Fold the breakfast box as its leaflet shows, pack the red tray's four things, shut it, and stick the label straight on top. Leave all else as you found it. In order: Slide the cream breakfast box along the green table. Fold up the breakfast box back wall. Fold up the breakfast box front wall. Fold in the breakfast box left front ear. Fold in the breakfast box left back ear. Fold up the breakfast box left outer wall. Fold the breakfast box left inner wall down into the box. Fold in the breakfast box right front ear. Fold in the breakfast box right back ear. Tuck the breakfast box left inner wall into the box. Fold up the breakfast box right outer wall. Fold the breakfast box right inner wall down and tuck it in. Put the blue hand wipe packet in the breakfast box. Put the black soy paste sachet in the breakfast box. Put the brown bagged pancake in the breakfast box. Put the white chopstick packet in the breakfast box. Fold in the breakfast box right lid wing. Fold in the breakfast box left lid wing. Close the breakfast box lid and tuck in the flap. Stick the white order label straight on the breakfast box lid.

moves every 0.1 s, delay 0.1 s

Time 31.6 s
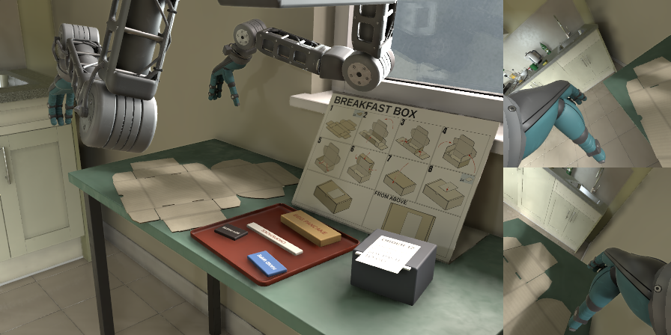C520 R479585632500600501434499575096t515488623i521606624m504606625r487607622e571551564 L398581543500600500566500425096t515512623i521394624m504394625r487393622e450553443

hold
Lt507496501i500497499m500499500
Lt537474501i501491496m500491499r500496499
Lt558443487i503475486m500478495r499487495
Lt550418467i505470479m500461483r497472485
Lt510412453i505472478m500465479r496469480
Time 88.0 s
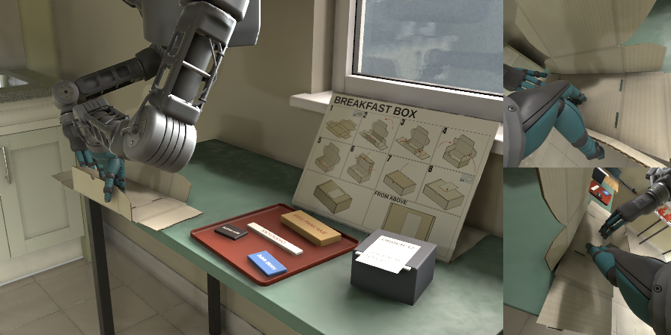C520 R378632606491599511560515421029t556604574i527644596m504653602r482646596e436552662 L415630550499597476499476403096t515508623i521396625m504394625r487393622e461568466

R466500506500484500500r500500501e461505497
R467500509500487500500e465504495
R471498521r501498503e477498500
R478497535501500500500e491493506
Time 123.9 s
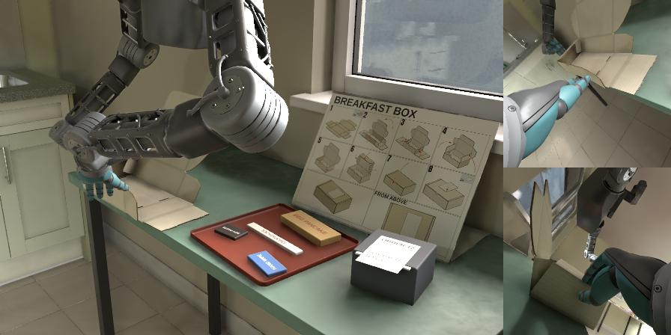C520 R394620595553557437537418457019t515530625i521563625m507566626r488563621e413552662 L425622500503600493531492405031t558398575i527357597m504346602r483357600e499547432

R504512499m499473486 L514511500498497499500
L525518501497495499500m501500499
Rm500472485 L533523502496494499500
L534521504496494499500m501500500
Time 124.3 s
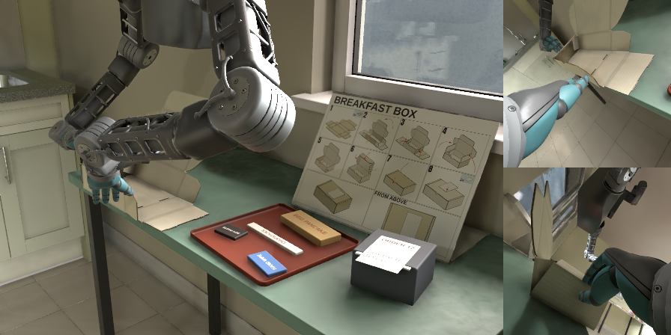C520 R394620595553556437538417458019t515530625i520563625m506566626r488563621e412552662 L430626500504599490534490407030t556397575i527357597m504346602r483355598e503547433

R502512499 L527513508497496499500t500499499
Rm503472485 L520506510499497499500
L518502511500498500500
L517500512500497500500m499500500
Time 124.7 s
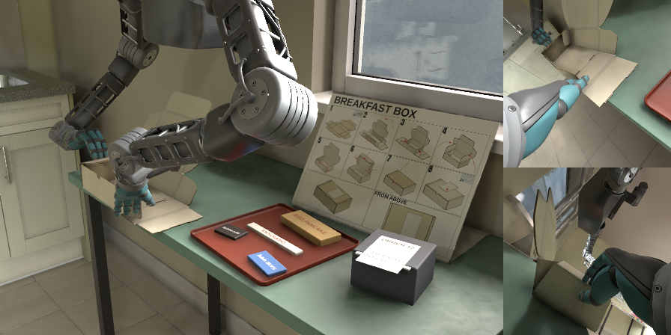C520 R395620596554556437538417459019t515530625i520564625m503566626r488563621e412552662 L442632504506599487541486410030t556396574i525357597m505346602r483355598e510547435

Ri501490498 L516499514500496500500t501501500i502499499
L513500515500496500500
L512500515500495500500t499500500i502499499
Rm504472484 L510499516500494500500m501499499
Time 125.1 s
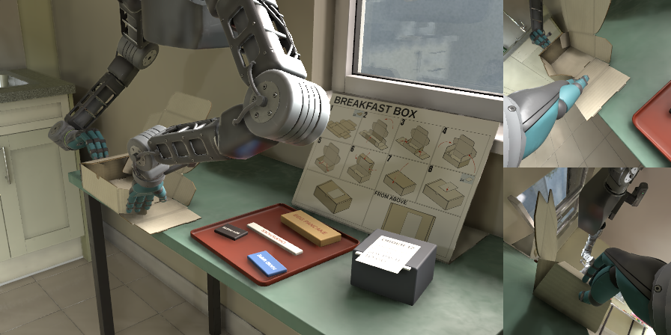C520 R395620596554556437539417459019t515530625i520564626m503565626r488563621e412552662 L449632511507599487546486413030t557397574i527356597m503346602r483355598e516549438

Ri501489497 L510500517500494500500
L509500518500493500500i499501500
L508500519500493500500m502500500
L506499519500492500500m502499499e506510513
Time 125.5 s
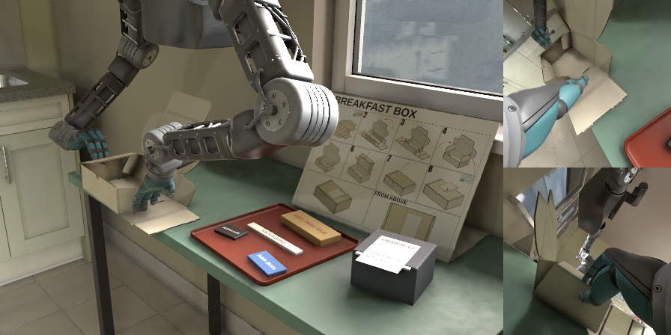C520 R395620596554556437538417459019t515530625i521564626m503565626r488563621e412552662 L452632518508599488554486417030t555396574i527356597m504346602r483355598e519551442

L504500519500491500500
Ri501489497 L503500519500491500500m501499498
L503500519500491500500
Ri501489496 L501500519500490500500m500500499
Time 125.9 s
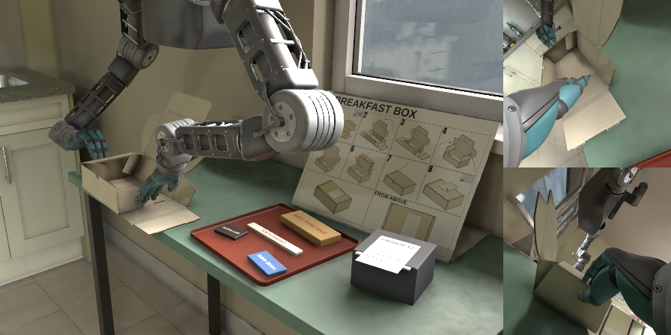C520 R395620596554556437538417459019t515530625i521564626m503565626r488563621e412552662 L454632527509599489564486425029t555396574i526357596m505346602r483355598e522556449

L499500519500489500500i500500501m500498497
L497500518500488500500m500498495
L496500518500487500500
Rm503473485 L494500517499486500500m500498495
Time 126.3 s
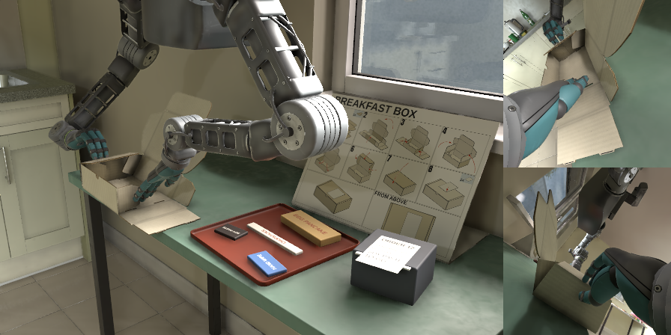C520 R395620595554556437538417459018t515530625i521563625m503565625r488563621e412552662 L454632535511599491576486436029t555396574i526357597m505348605r483355598e526561459

Ri501489497 L493500516499484500500m500499496
L492499515500483500500m500498496
L493500511500485500500m499497496
L495500506500489500500m499498498
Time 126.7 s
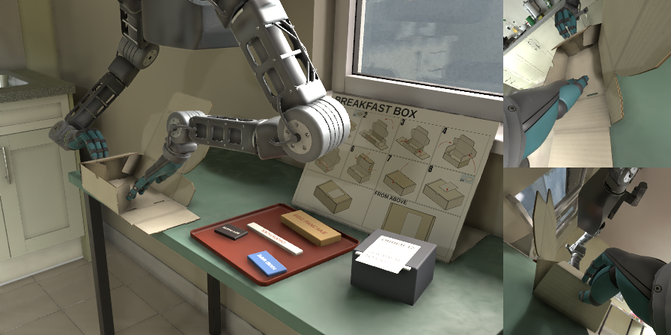C520 R395620596554556437538417459018t515530625i521563625m503565625r488563621e412552662 L451632543513599493588485456029t555396574i526357597m505348600r483355598e529565473

L499500502
L501500498500501500500m499500501
Ri500489498m502473486 L504500494500507500500
L507500489500513500500m499500501
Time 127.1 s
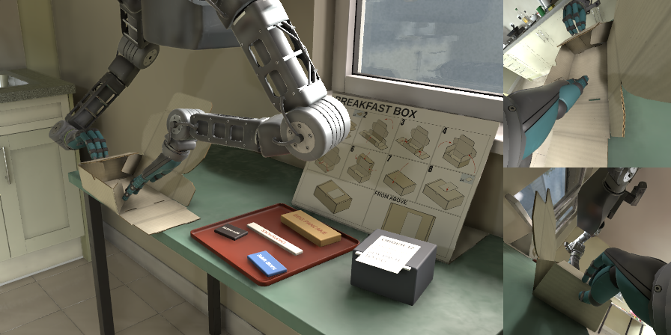C520 R394620596553556437538417458018t515530625i522563625m504565625r488563621e412552662 L449632545514599495591485462030t555396574i526357597m504346598r483355598e530566475

L510500484500517500500m500500501
L510500480500518500500m500500502
L509500476500518500500
L507500472500519500500m500501502
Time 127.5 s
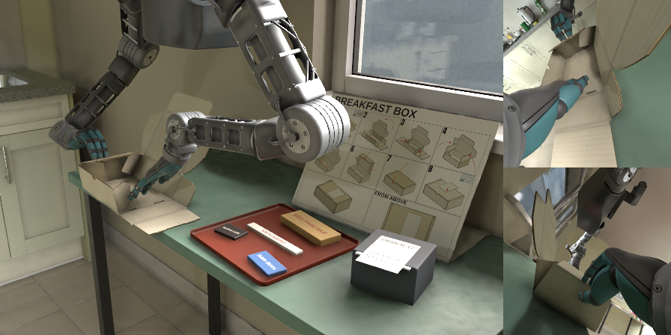C520 R394620596553556437538417458018t515530625i521563626m504565626r488563621e412552662 L453632538512599491580486441030t555396574i526357597m504346600r483355598e527562461

Rm502473485 L505501467500519500500
L507501465500516500500
L513500466500511500500
L525500471501505501500
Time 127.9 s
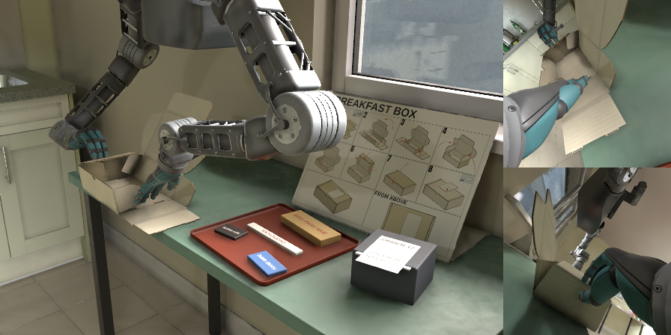C520 R394620596553556437538417458018t515530625i521563626m504565626r488563621e412552662 L455632526509599489564486424029t555396574i526357597m504347602r483355598e523555449

L538500478503498502500
Ri499490497 L547501490504493503500
L549502504504491504500
L543501513505491505500
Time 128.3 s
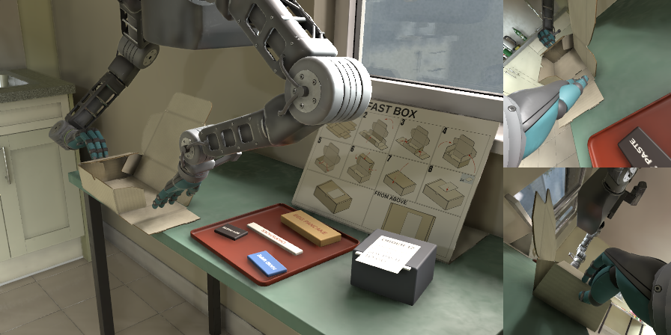C520 R394620596553556437537417458018t515530625i521563626m504565626r488563621e412552662 L469632517506600493565491424029t555396574i526357597m504347602r483355598e532540440

L534501514504493504500
L522501508502496502500
L509500503501498501500
hold
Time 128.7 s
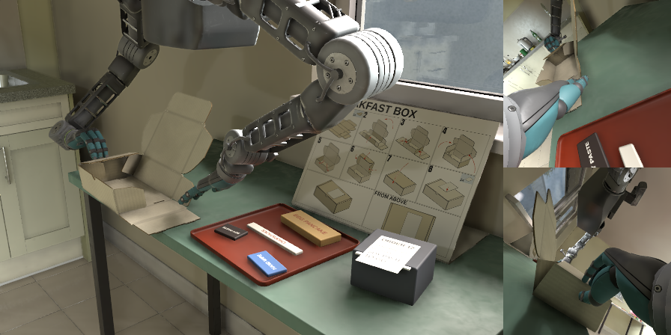C520 R394620596553556437538417458018t515530625i521563625m503565626r488563621e412552662 L484633523501600499572499431029t555396574i526357597m504347602r483355598e542533445

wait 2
Rm502472485
hold
L500500497
Rm502472484
